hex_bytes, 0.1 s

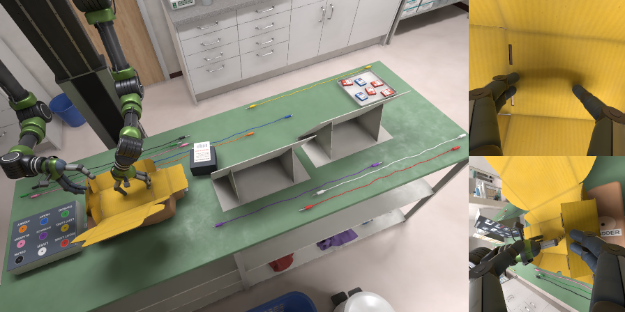R -633 824 512, 69 71 -15, -72 66 -21, 70, tips 0 -44 144, 12 43 146, -12 44 146. L -514 974 564, 5 99 -11, -94 1 -35, 86, tips 0 50 145, 12 -51 147, -12 -56 145. Base. Camera 1078, -8 81 59, 100 9 0

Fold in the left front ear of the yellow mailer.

8067FC7F67F67FA80172080080080080080080080080080080080080080080080052C800800800800800800800800800800800800
